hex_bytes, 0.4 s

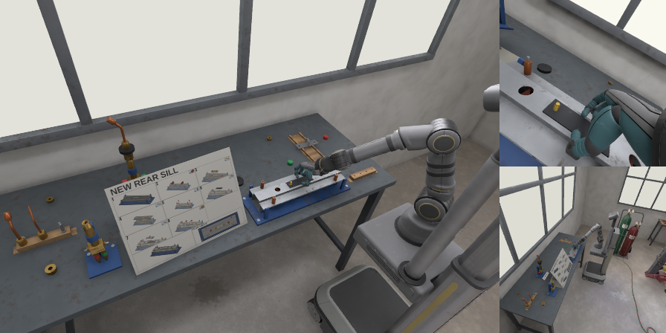R 258 885 898, -28 95 -14, -46 0 89, 18, tips 13 16 92, 15 55 92, 5 38 53. Base. Camera 960, 4 67 74, 100 -7 0

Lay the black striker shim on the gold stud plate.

8077FC80E800800800BC38017BF8197F387D823800800800800800800
